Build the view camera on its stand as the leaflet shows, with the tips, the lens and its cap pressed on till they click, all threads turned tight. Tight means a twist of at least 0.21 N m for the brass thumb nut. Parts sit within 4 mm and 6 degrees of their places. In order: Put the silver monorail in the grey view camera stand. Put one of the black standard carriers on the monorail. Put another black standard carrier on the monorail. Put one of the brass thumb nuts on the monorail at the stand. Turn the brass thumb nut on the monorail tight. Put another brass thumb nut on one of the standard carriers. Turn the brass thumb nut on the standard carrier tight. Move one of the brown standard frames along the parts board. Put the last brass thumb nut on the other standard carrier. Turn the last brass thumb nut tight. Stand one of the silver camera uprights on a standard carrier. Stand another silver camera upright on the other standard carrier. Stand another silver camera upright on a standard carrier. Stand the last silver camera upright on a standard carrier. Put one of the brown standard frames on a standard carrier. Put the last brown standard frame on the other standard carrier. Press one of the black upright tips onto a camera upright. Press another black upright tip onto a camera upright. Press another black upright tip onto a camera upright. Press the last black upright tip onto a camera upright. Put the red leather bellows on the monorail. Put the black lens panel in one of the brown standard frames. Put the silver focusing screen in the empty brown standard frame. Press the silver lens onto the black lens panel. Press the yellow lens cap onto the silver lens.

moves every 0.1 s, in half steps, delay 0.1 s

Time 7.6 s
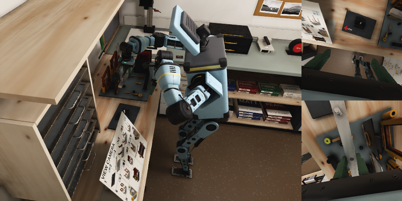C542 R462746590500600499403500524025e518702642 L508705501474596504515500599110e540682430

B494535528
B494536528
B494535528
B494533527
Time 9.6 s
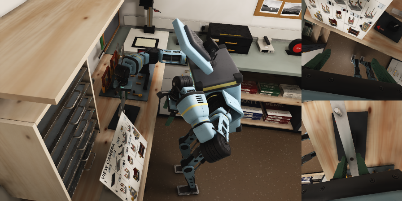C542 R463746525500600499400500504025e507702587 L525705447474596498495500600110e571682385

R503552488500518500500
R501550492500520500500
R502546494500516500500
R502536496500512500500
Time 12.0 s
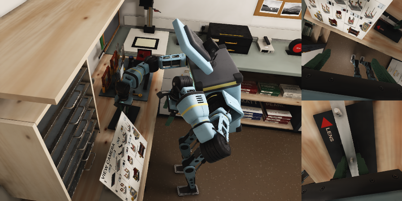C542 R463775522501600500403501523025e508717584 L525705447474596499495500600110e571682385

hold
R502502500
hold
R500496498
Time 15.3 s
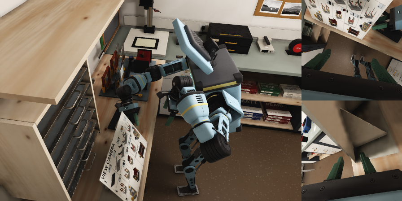C542 R482755471530566431414551511045e512728570 L526705447474596499495500600110e571682385

R508520479
R505512488
hold
hold
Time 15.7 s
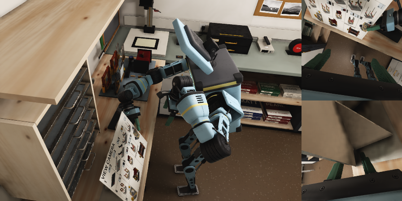C542 R484759467530566431414551511045e513730566 L526705447474596499495500600110e571682385

hold
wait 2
R500498500
hold
hold
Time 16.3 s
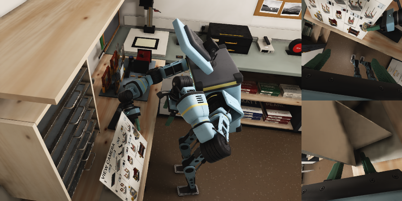C542 R484759467530566431414550511045e513730566 L526705447474596499495500600110e571682385

hold
R500500500500500500496
hold
R500500500500500500496
hold
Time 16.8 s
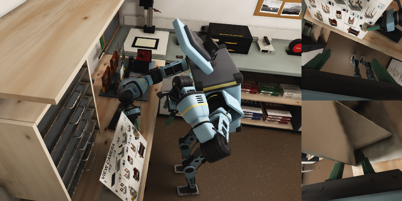C542 R484759467530566431414550511037e513730566 L526705447474596499495500600110e571682385

R500500500500500500496
hold
R500500500500500500496
hold
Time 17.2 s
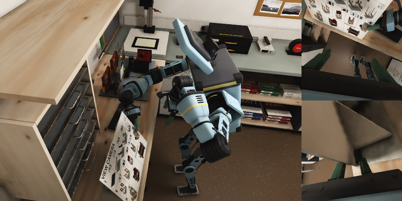C542 R484759467530566431414550511029e513730566 L526705447474596499495500600110e571682385

R500500500500500500496
hold
R500500500500500500496
hold
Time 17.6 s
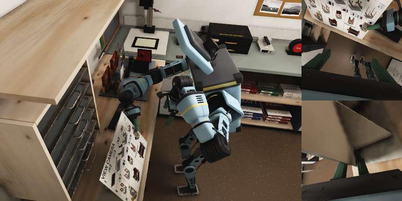C542 R484759467530566431414550511021e513730566 L526705447474596499495500600110e571682385

R500500500500500500496
hold
R500500500500500500496
hold
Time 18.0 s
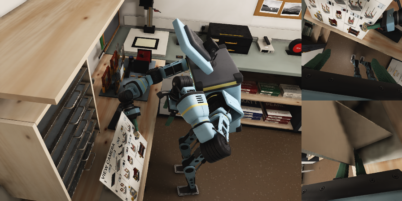C542 R484759467530566431414550511013e513730566 L526705447474596499495500600110e571682385

R500500500500500500497
hold
R500500500500500500497
hold
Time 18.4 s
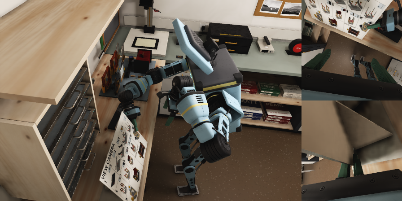C542 R485759467530566431414550511003e513730566 L526705447474596499495500600110e571682385

R498502500500502500497
hold
hold
R498502500500500500506
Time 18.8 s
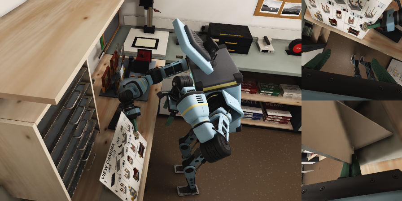C542 R484759467530566431415551511003e513730566 L526705447474596499495500600110e571682385

R504502496500502500500
R517502489500506500500
R529502482500512500500
R536502479500516500500e498508520
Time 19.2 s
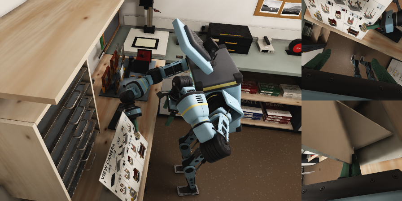C542 R487759465527566430415551515003e513732568 L525705448474596498495500600110e571682385

R538500477502516500500
R538500477502516500500
R536500479500516500500
R531500482500514500500
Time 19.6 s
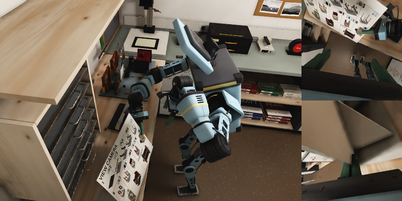C542 R496759460518566427417550525003e513733571 L526705447474596499495500600110e571682384

R521500488500510500500
R510500495
hold
hold
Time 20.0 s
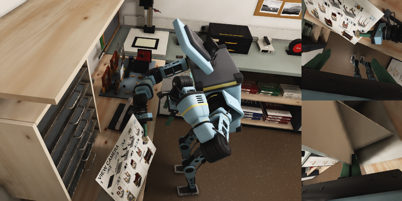C542 R498759458515566426419550529003e513733571 L526705447474596499495500600110e571682385

R500500500500500500527
hold
hold
hold
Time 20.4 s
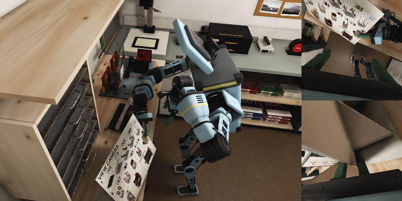C542 R498759458515566426419550529030e513733571 L526705447474596499495500600110e571682385

R498498502
R497488512
R494476528
R491464541
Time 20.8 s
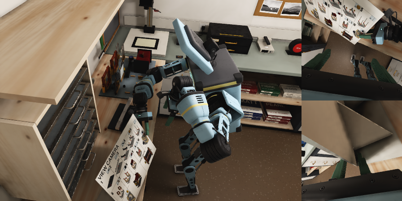C542 R498756461515566426419550529030e513733574 L526705447474596499495500600110e571682385

R490458553502500502500
R492464574506498504500
R495474594512496505500e488472575
R498482604515494507500e492470582
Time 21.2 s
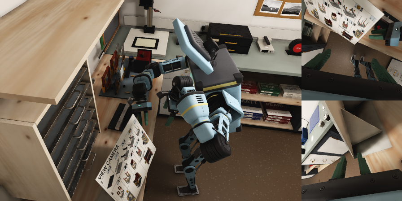C542 R496748477514570429417547530030e510728587 L526705447474596499495500600110e571682384

R500488606517492509500e498474580
R499494608517492509500e504478579
R499498608517492509500e510478577
R501498608517492507500
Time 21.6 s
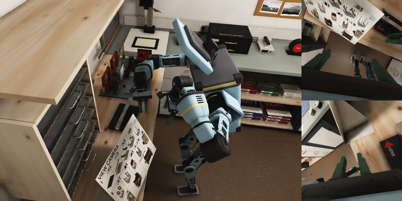C542 R496747500511579439412537531030e511723605 L526705447474596499495500600110e571682384

R501500608517492507500
R501502608517492507500
R499502608517492507500
R499504608515492507500
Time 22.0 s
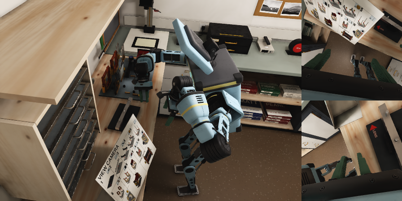C542 R496746524509586450409527530030e516720621 L526705447474596499495500600110e571682384

R501506608515492507500e536480573
R501506608516492505500
R501506608516494505500
R501508608516494505500
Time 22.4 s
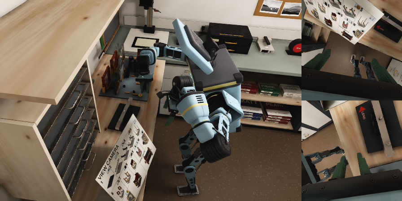C542 R497748548507592461406519528030e525716637 L526705447474596499495500600110e571682384

R501508608516492505500
R503510609518492505500
R504512607518492505500
R502514606516492505500e554484548
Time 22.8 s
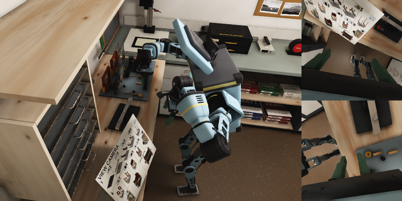C542 R497749569505596471404513524030e533715647 L526705447474596499495500600110e571682384

R500516606518492505500e555484544
R501518608520492506500e555488538
R501520608520490506500
R502526604518490505500
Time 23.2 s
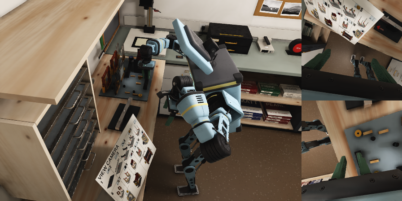C542 R498754596502599486402505518030e549711659 L526705447474596499495500600110e571682385

R502530602518492503500
R503536593516494503500
R502542578514494503500
R500542554510496503500
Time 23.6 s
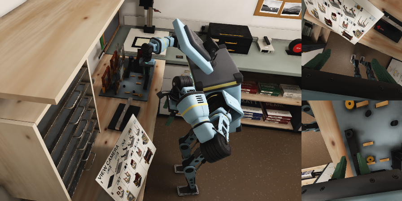C542 R499762617500600498401500513030e560711664 L526705447474596499495500600110e571682384

R500540530
R501526512
hold
R500500500
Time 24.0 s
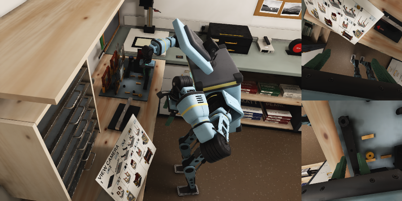C542 R499767621500600500401500513030e562712665 L526705447474596499495500600110e571682385

hold
R500500500500500500516
hold
hold
hold
